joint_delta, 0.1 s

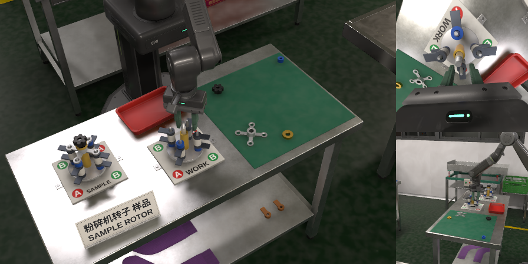R joints 14 54 74 0 52 -147, 600 -200 796, 0 1 -100, -73 -68 0, 35. Torso joints 413. Base. Camera 1450 -664 1802, -59 35 -73, 54 84 -3

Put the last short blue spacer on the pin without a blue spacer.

R498478498500523502500 B500500500
